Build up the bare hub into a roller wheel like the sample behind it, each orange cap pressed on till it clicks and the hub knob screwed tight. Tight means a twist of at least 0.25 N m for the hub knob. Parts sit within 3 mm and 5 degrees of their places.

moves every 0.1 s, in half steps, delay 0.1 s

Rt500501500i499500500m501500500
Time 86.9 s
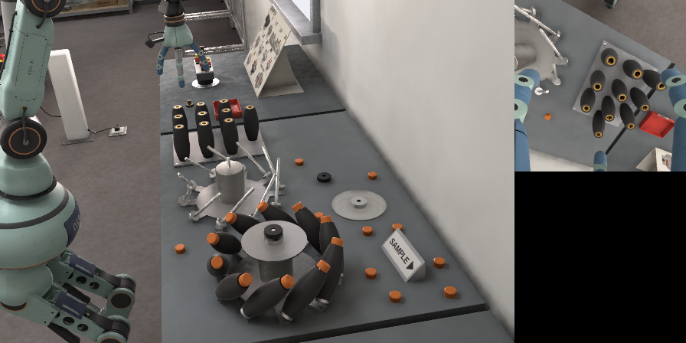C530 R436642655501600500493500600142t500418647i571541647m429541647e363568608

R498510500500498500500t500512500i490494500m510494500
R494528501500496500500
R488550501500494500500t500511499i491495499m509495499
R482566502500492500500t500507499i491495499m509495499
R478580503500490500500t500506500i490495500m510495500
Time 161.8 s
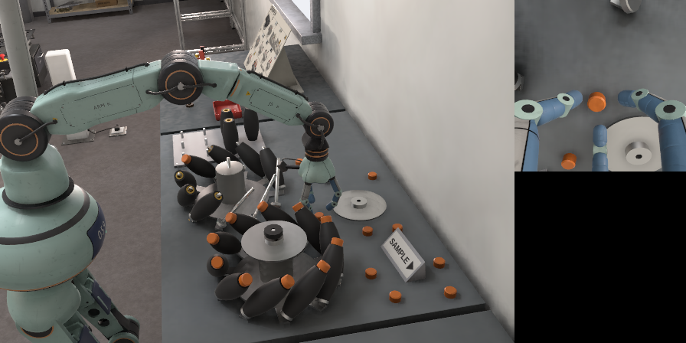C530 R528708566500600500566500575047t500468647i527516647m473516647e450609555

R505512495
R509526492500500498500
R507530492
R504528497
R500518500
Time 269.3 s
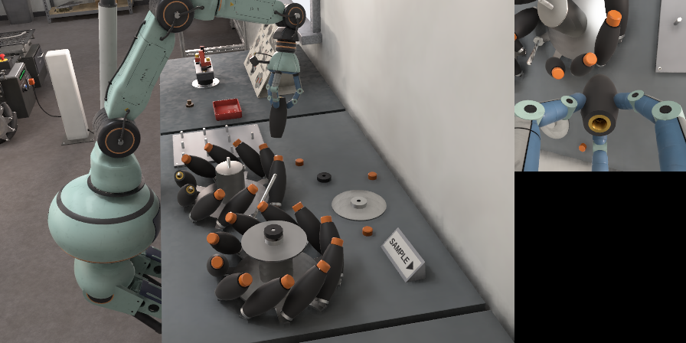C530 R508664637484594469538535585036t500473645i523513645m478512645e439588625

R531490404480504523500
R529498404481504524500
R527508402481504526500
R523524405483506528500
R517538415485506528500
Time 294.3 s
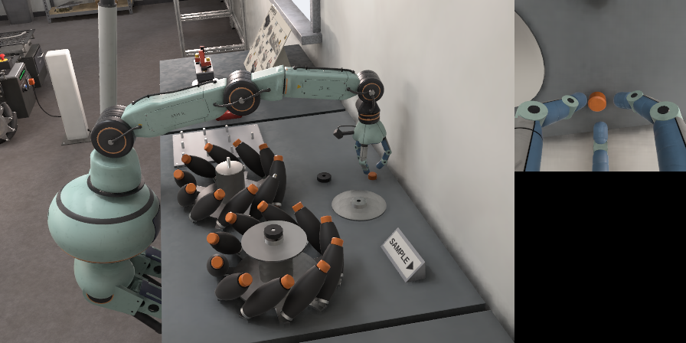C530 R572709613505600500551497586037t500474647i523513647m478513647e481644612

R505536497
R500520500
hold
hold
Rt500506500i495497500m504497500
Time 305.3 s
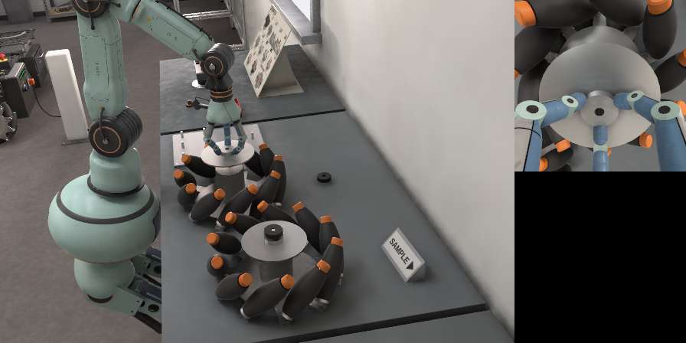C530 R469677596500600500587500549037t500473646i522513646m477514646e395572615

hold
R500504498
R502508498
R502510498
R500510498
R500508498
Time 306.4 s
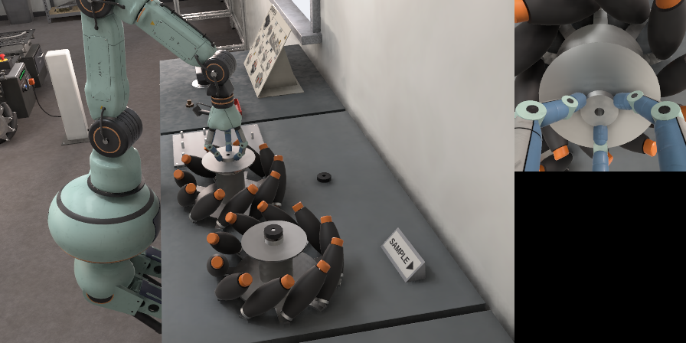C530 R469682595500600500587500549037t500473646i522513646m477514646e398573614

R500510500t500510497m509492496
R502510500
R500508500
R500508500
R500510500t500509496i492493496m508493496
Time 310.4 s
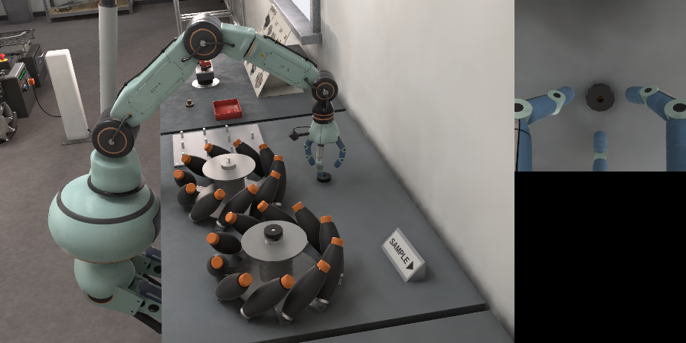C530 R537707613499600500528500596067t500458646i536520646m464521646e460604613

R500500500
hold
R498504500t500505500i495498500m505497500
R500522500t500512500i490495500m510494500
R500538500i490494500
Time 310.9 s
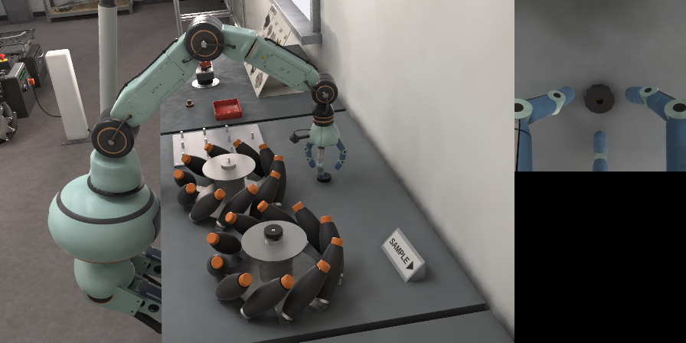C530 R537708613500600500528500596066t500459646i535520646m464520646e461604612

R500532502500498498500t500511500i490494500m510494500
R500520500t500502500i497498500m503498500
Rt500510497i488493496m512493496
Rt500502499i497498499m503499499
Rt500510497i487493495m512493495
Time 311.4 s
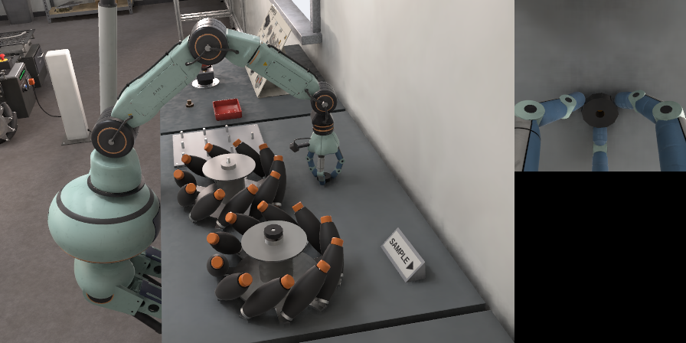C530 R537715613501600500527500596038t500472646i523513646m476513646e463607613

Rt500517493i479488489m521488489
Rt500520491i475486486m525486486
R498496500t500518492i477487487m524487487
R498476500t500517493i479488489m522487489
R494452501t500516493i480489489m521488489
R478428503502500502500t500515494i480490490m520489490
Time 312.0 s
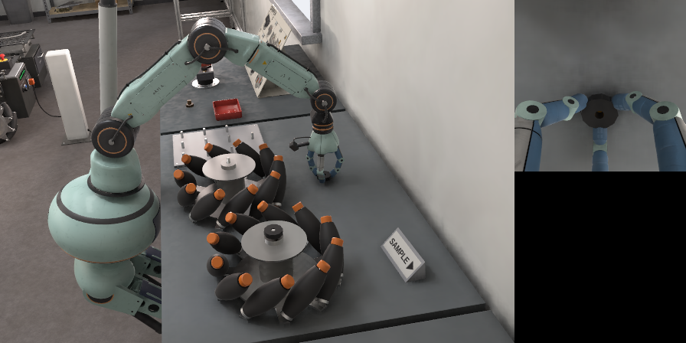C530 R537714613501600500527500596033t500475645i521512645m478513645e462606613

R460414504504500501500i481490490
R443416500506500501500
R429420494506498501500t500514494i482491491m519489491
R420428488
R414438481502500502500
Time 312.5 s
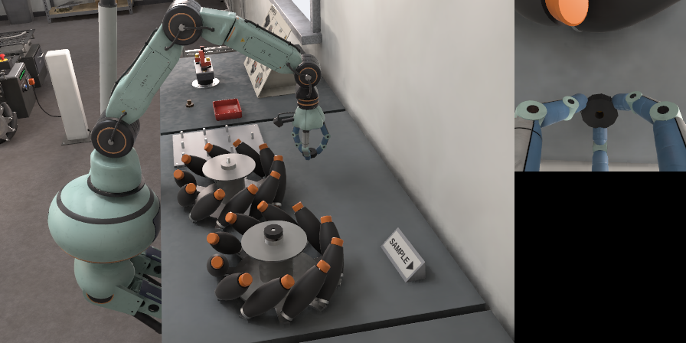C530 R525691613501600504526496596034t500475645i521512645m478513645e446591612

R409448476502500502500
R406454473
R404462471
R404470469
R401478468496502503500
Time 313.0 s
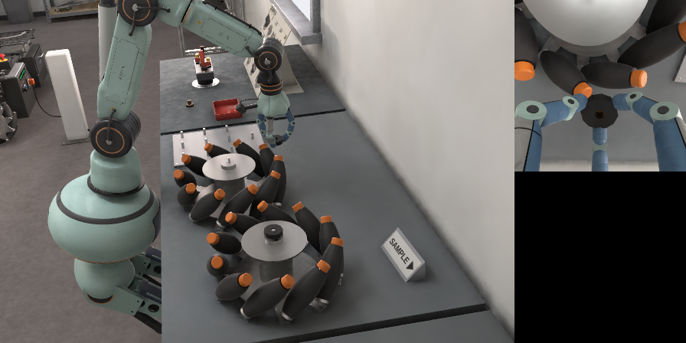C530 R500677607502600505526495596034t500475645i521512645m477512645e421577611

R401486466
R401494466494502501500
R411500467494502501500
R436508477
R467514487496500503500t500513495i483492492m519490491
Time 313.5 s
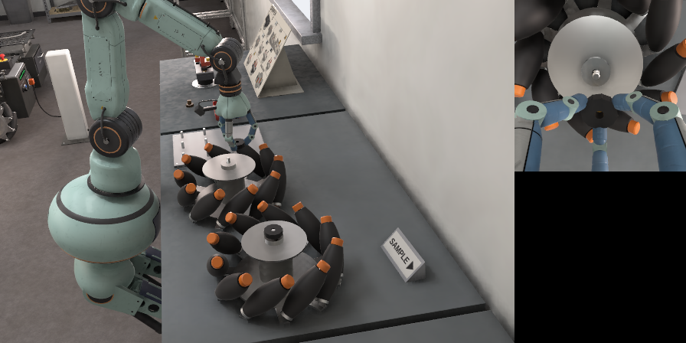C530 R476674598502600502528497596034t500475645i521512645m477512645e397572614

R487510495
R496504499
hold
hold
hold
R500504498
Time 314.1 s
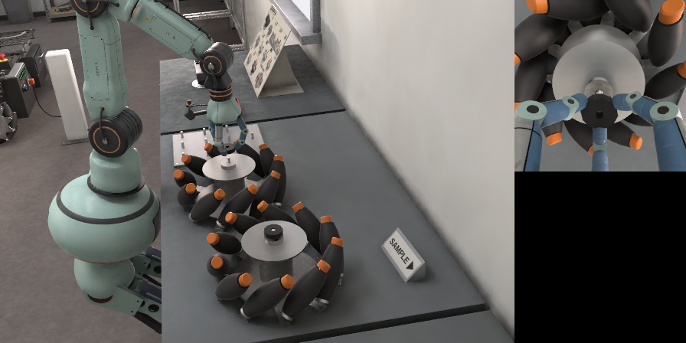C530 R469676596501600500528500596034t500475645i521512645m477512645e394572615

R500510498
R500512498
R500510500
R498510500
R498512500498500500500
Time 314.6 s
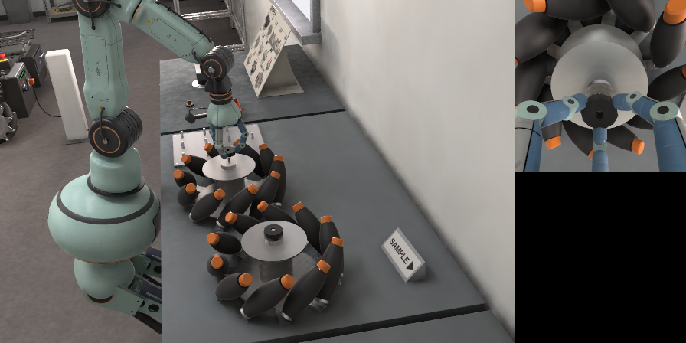C530 R469679595501600500528500596034t500475645i521512645m477512645e396572615

R500512500
R500510500
R500510500
R500510500
R500510500
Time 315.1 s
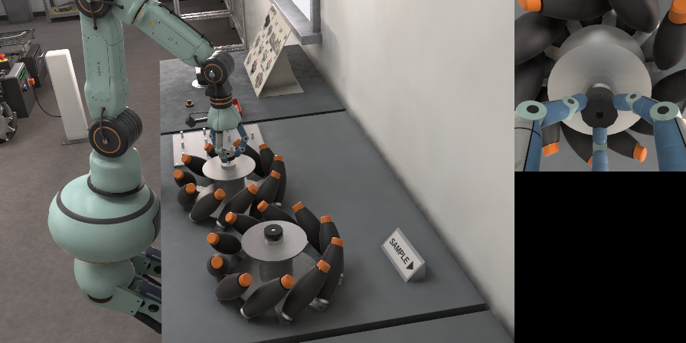C530 R468682595500600499528500596034t500475645i521512645m477512645e397573614

R500512500
hold
R500500500
hold
hold
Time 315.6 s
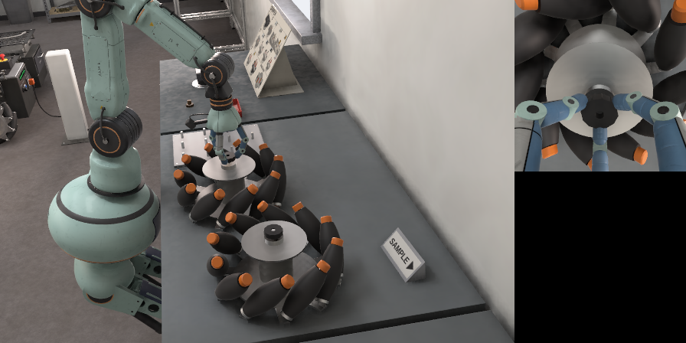C530 R468683595501600499528500596034t500475645i521512645m478513645e398573614

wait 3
R500500500500546500500
R500500500500590500500
R500500500500606500500
R500500500500608500500
R500502500500606498500
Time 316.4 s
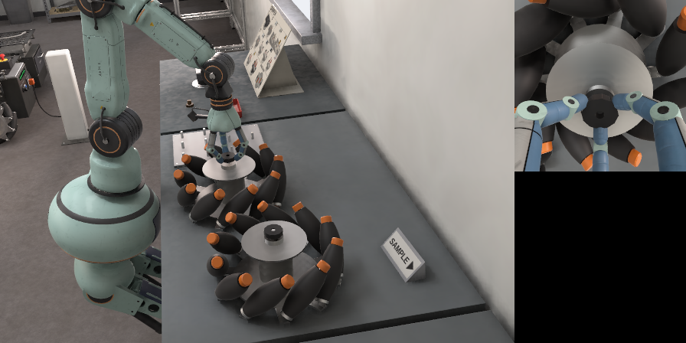C530 R468683596501600499579500561034t500475645i521512645m478513645e398573614

R500502500500608498500i482493492m518489491
R500500500500608500500
R500500500500606500500
R500502500500608500500
R500500500500606498500
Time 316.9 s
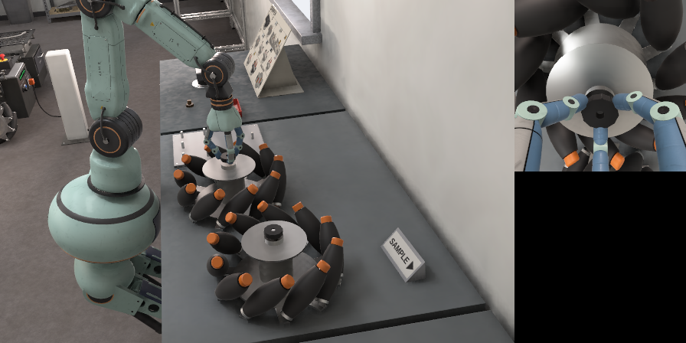C530 R469683596501600499593499464034t500475645i521512645m478513645e398573614

R500500500500608498500
R500502500500608500500
R500502498500608500500
R500500498500606500500i482493492
R500500500500608500500
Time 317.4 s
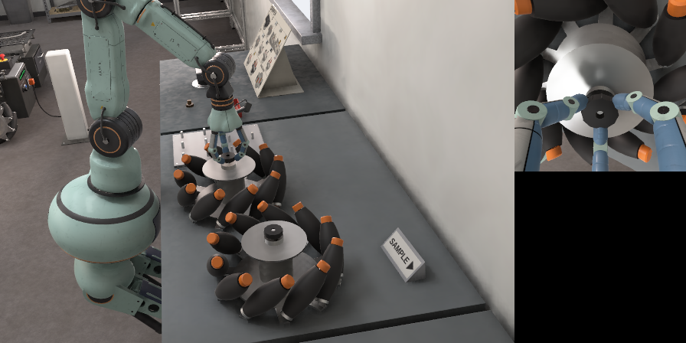C530 R469683595501600499518499402034t500475645i521512645m478513645e398573614

R500502500500606500500
R500500500498608498500
R500500500498608498500
R500502498500608500500
R500502498500608500500
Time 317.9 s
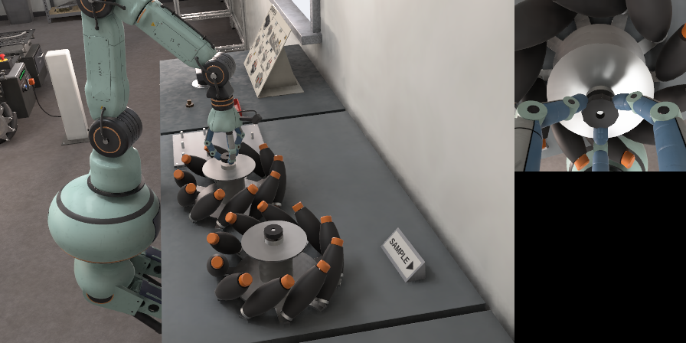C530 R469683595500600499426499433034t500476645i521513645m478513645e399573614

R500500500500608500500
R498500500500600500500t500511496i482494492m517489492
R500502500500560500500
hold
hold
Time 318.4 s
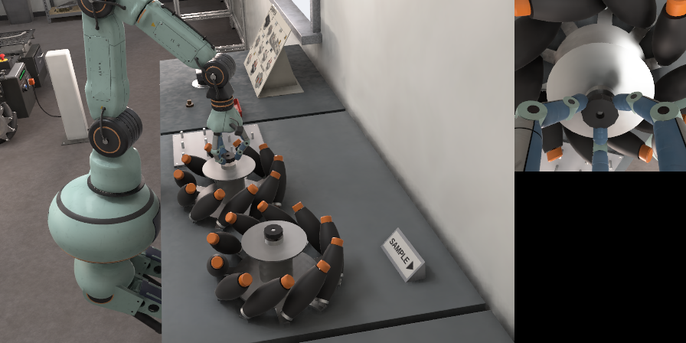C530 R469683595500600500400500505034t500475645i521513645m478513645e399573614

hold
Rt500506498i491497497m509494497
Rt500499500i500499500m501500500
Rt500498500i502501500m498501500
Rt500496500i503502500m497502500
hold
R500500500m498501500
Rt500498500i502501500
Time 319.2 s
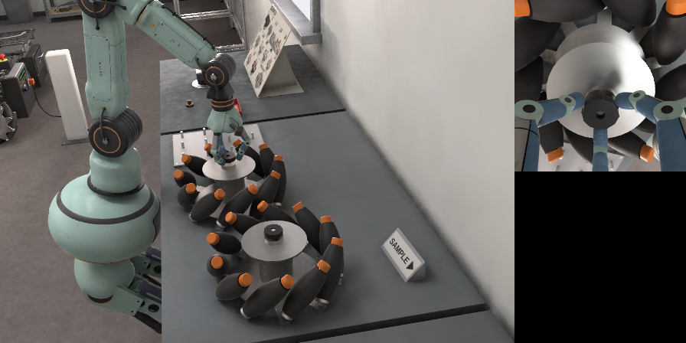C530 R469683595500600500400500505041t500472646i524514646m475515646e399573614

Ri503501500m498501500
R500500500500476500500t500498501i503501501m498501501
R500500500500432500500t500498501
R500500500500402500500
R500500500500394500500
R500500500500394500500t500499500
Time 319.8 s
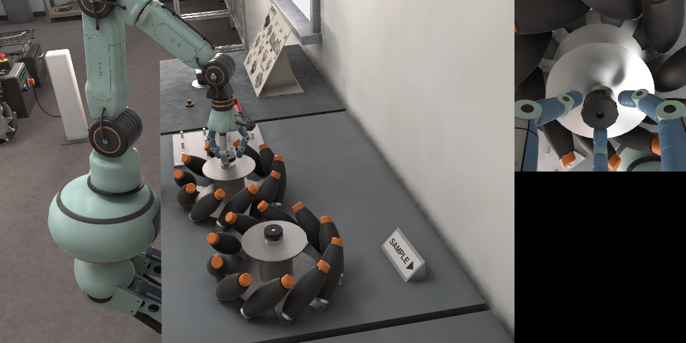C530 R469683595500600499412500452048t500468646i528516647m472516647e399573614

R500500500502392500500
R500500500502394500500
R500500500500394500500
R500498500500392500500
R500500500500392502500
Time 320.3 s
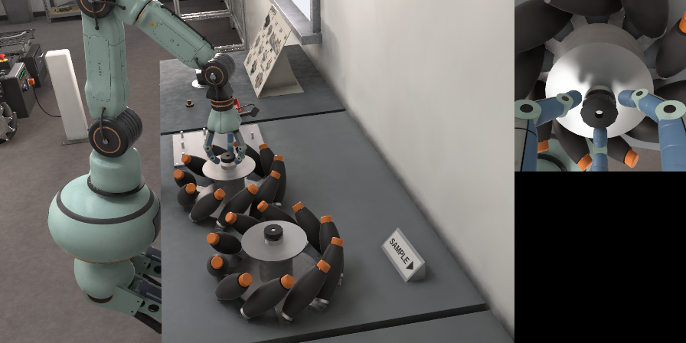C530 R469683595501600499495499400049t500467646i528516647m472516647e399573614

R500500500500394502500
R500500500502394500500
R500500500502394500500
R500500500500392500500
R500500500500392500500
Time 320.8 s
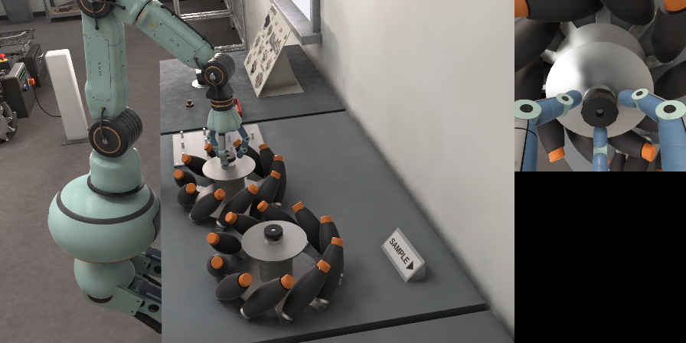C530 R469683595501600500583499444049t500467646i528516647m472516647e399573614

R500500500500394502500
R500500500500392502500
R500500500502392500500
R500498500502392500500
R500498500500394500500
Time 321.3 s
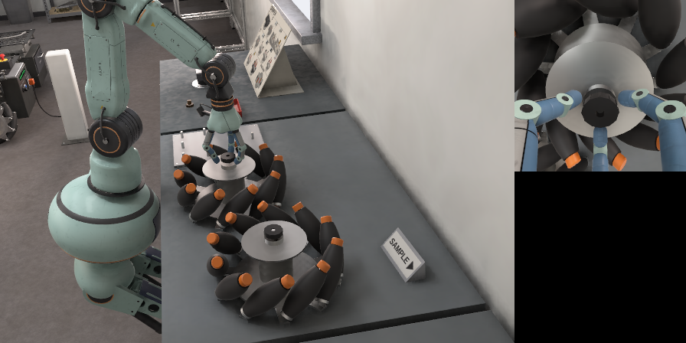C530 R469683595500600500594500533049t500467646i528516647m472516647e399573614

R500500502500392500500
R500500500500392500500
R500500500500392500500
R500500500500394500500
R500500500500392500500
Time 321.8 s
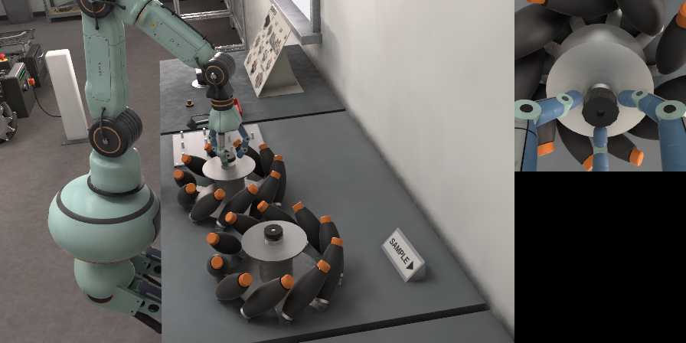C530 R469683595500600500521500598049t500467646i528516647m472516647e399573614

R500500500500394500500
R500500500500392502500
R500500500502392502500
R500500500502416500500
R500500500500460498500
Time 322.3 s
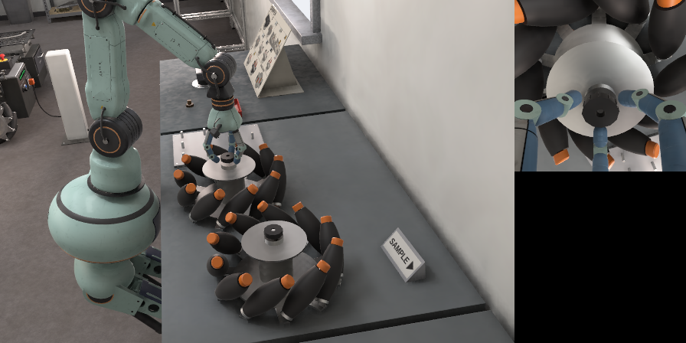C530 R469683595499600500423500563049t500467646i528516647m472516647e399573614

hold
R500500500500500500500
hold
Rt500505500i495497500m505497500
hold
Rt500505500
Rt500501500i499499500m501499500
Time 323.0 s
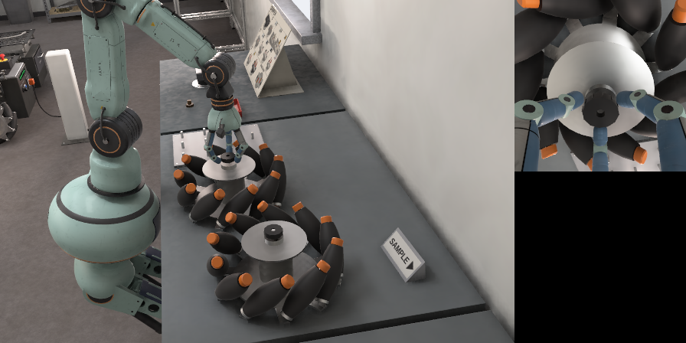C530 R469683595500600499417500555042t500471646i525514647m475515647e399573614

Rt500505498i493496497m507496497
Rt500511496i486492494m514492494
Rt500508497i489494495m511494495
Rt500508497i488493495m512493495
R500498500500524500500t500508497
R500498500500568500500
R500500500500596500500i487493495m512493495
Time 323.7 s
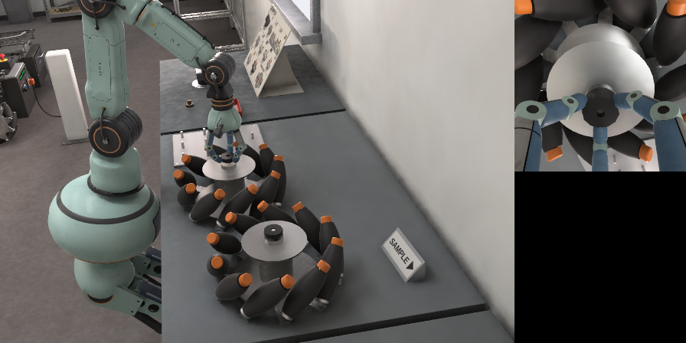C530 R469683595500600499425500567035t500474646i522512646m478513646e399573614

R500500500500606500500t500509497i486493494m513493495
R498498500498608500500t500511496i485492493m514492494
R498498500498608500500t500512496i483492493m515491493
R500500500500608498500t500511496i484492493
R500500500500608498500
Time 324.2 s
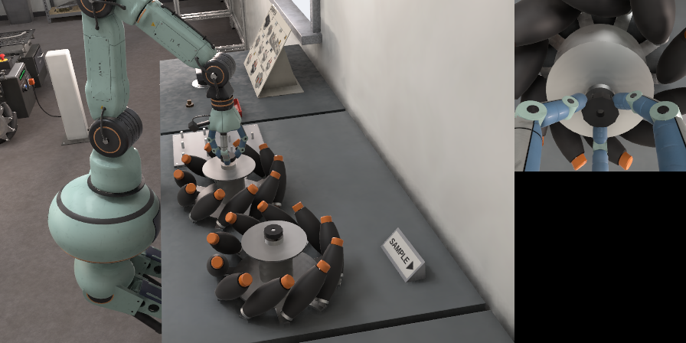C530 R469683595500600499517501599034t500474646i522512646m478512646e399573614

R500498500500608500500t500510496i485493494m514492494
R500500500500608500500
R500500500500608500500i486493494m513493494
R500498500500606500500
R500500500498608498500t500509496i487493494
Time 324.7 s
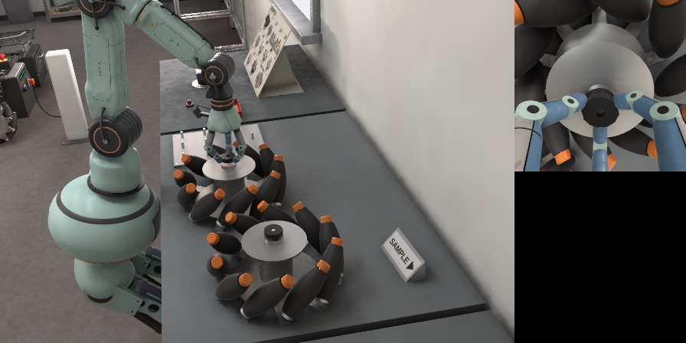C530 R469683595500600499593500536035t500474646i522512646m478512646e399573614

R500500502498606498500m512493495
R500498500500606500500
R500500500500610500500t500510496i486493494m513493494
R500500500500608498500t500511496i485493493m514492493
R500498500500608498500m515492493
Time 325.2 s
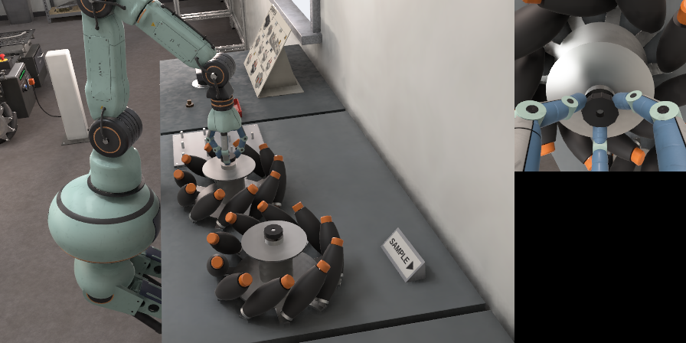C530 R469683595500600499585499448035t500474646i522512646m478512646e399573614

R500498500500608500500t500512496i484493493
R500500500498608500500
R500500500498608500500
R500498500500606498500
R500498500500610498500t500510496i485492494m514492494
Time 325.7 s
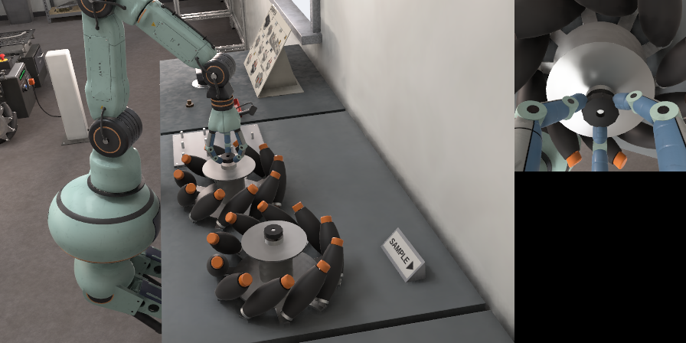C530 R469683595500600499490499401034t500474646i522512646m478512646e399573614

R500500500498608500500
R500500500498606500500i486493494m513493494
R500500500500606498500
R500500500500610498500
R500500500500608500500
